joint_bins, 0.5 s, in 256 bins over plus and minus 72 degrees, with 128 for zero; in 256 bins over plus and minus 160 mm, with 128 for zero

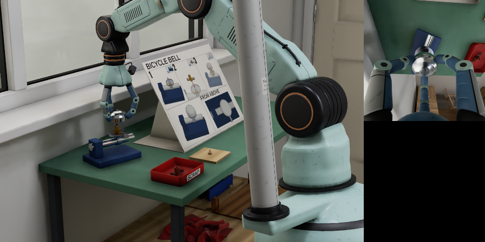R joints -9 40 64 -2 67 -163, 598 100 137, 0 0 -100, -99 12 0, 51, tips 0 -33 146, 29 17 146, -29 17 146. Torso joints 231. Camera -856 997 612, 76 -59 -28, -62 -79 -1

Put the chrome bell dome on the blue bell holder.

128 129 128 128 127 128 65 128 128 128 128 128 128 128 128 128 128
